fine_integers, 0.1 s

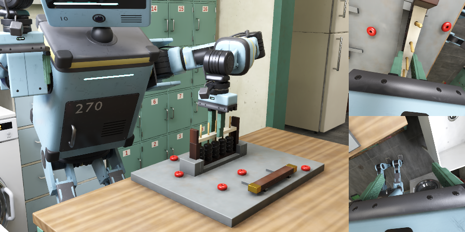R 314 -296 300, 0 0 -100, 0 -100 0, 110. L 460 209 122, 0 -1 -100, -98 -20 0, 19. Base. Camera 1325 -510 476, -81 53 -26, 55 84 1
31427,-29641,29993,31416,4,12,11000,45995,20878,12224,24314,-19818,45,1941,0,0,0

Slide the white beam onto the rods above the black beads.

31437,-29637,29985,31414,4,11,11000,46028,20931,12238,24358,-19761,41,1148,-5,22,1
